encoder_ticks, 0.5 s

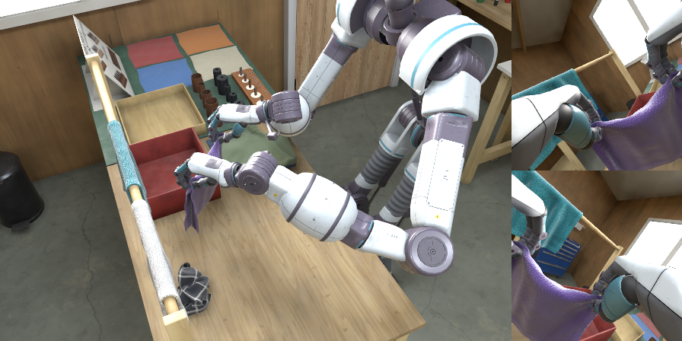R joints 46 8 -43 126 -45 -111 50, 636 -67 290, 42 -28 -86, 71 -49 51, 0, tips 22 51 151, 31 71 154, 6 69 153. L joints 58 44 -37 111 55 -44 5, 762 97 289, 38 -33 -86, -65 57 -50, 0, tips 23 -55 150, 30 -76 153, 6 -74 152. Torso joints 495. Base. Camera 868 1005 1221, -22 -67 -71, -94 35 -4
2576,2142,1553,3481,1532,782,2612,0,22,51,151,31,71,154,6,69,153,2712,2544,1627,3315,2668,1552,2103,0,23,-55,150,30,-76,153,6,-74,152,495,0,0,2048

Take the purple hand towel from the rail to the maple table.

2523,2079,1542,3421,1453,788,2648,0,24,69,144,30,58,148,6,64,151,2707,2576,1595,3261,2808,1597,1958,0,24,-70,144,29,-65,150,6,-72,151,495,0,0,2048
